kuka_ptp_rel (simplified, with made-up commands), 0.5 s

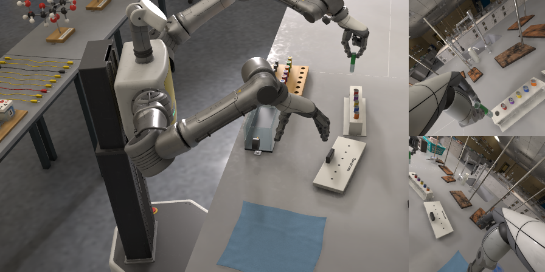R joints 100 107 -72 90 -76 79 -172, 521 -500 302, 0 0 -100, 100 0 0, 104, tips 9 -10 133, 25 112 135, 7 113 135, -11 113 131. L joints 115 40 -102 73 101 -52 41, 807 56 210, -2 0 -100, -95 30 1, 3, tips 16 -37 134, 17 -63 135, 7 -49 68, -11 -47 60. Torso joints 642. Base. Camera 331 -1611 1184, -5 79 -61, 100 -1 -9

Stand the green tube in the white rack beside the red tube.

R: PTP_REL {A1 -0.05, A2 0.09, A3 -0.04, A4 0.02, A5 0.06, A6 -0.08, A7 -0.07}
L: PTP_REL {A1 -2.71, A2 -2.73, A3 -1.46, A4 -1.65, A5 -1.99, A6 3.08, A7 1.46}
L: GRIP(0.0)
